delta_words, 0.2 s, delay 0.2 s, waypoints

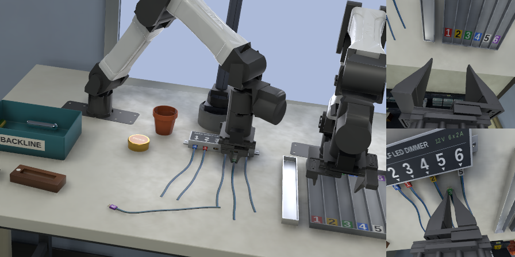R 169 733 1298, 0 100 -2, 99 -1 -16, 9. L 336 630 1052, 1 100 2, 98 -1 -20, 75. Camera 750, 4 46 89, 100 -10 0

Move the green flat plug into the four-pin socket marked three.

R left 1 away 13 tipaway 3 ccw 1 close 9 L right 0
